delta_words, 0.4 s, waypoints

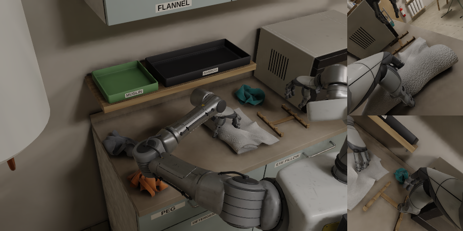R 498 852 1220, -9 99 15, -52 -17 84, 49, tips 13 18 134, 25 83 135, 7 83 135, -11 84 132. L 219 978 1169, 5 100 3, -89 6 -45, 95, tips 9 5 134, 25 -105 137, 6 -105 135, -11 -103 131. Base. Camera 996, 0 61 80, 100 1 0

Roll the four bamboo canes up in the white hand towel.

R left 1 down 1 open 1t500501500i500501500m500501501r500500500 L left 6 near 2 tipleft 1 open 1t500499500i500493498m500507500r500506500 B500500500
